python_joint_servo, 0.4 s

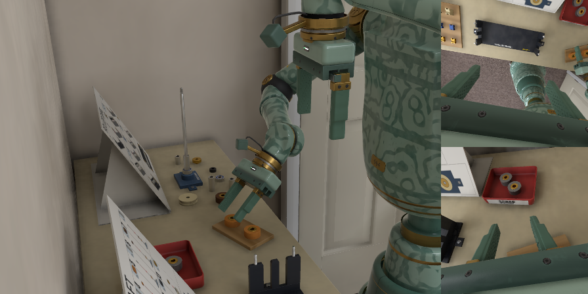R joints 52 31 -85 110 23 -74 -87, 487 -45 97, 71 27 -65, 35 -94 -1, 51. L joints 122 57 -94 108 156 -128 100, 421 278 419, 1 -1 -100, 1 -100 1, 110. Torso joints 367. Base. Camera 722 959 671, -20 -91 -37, -97 23 -4
right.servo_j([0.906, 0.539, -1.486, 1.914, 0.406, -1.298, -1.526])
right.gripper.move(0.051)
left.servo_j([2.138, 0.991, -1.640, 1.890, 2.721, -2.237, 1.738])
left.gripper.move(0.110)
torso.move(0.367)
base.move(0.000, 0.000, 0.000)

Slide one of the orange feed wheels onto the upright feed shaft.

right.servo_j([0.775, 0.664, -1.520, 2.144, 0.297, -1.405, -1.441])
right.gripper.move(0.054)
left.servo_j([2.137, 0.990, -1.640, 1.889, 2.720, -2.237, 1.738])
